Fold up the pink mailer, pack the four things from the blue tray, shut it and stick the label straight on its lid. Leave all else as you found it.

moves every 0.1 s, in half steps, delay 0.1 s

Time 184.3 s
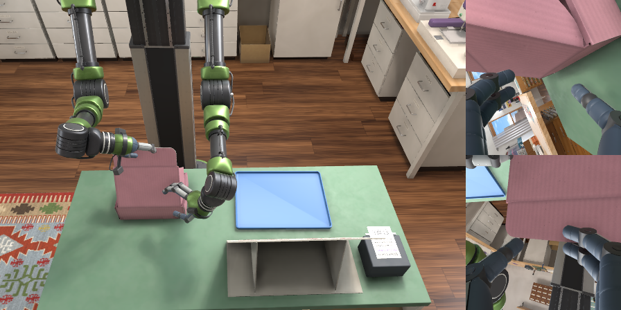C547 R430705443532578554405528516048t500467646i512532647m488532646e372695497 L452743422421546541525585453069t500544645i512457647m488457647e476687492

L369522514
L404516510
hold
hold
hold
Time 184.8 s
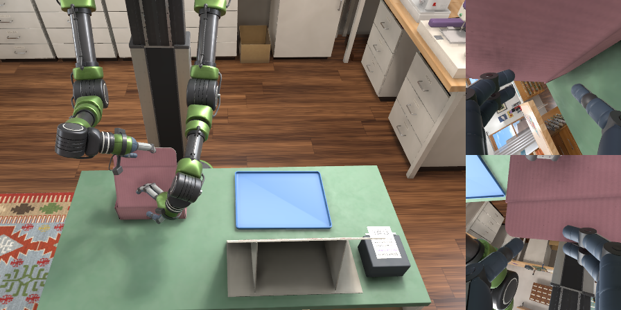C547 R430705443532578554405528516048t500467646i512532647m488532646e372695497 L429748424426549546523583449069t500544645i512457647m488457647e466687492

L498502502
hold
hold
R494500501 L497500504
R493500503 L499500504
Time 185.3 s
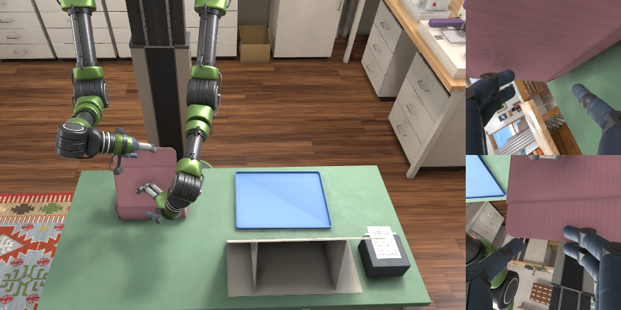C547 R430705443532578554405528516048t500467646i512532647m488532646e372695497 L429748424425549545523583449069t500544645i512457647m488457647e466687492

R495500503
hold
hold
hold
R498520522
R500536545498502500500 L498502502
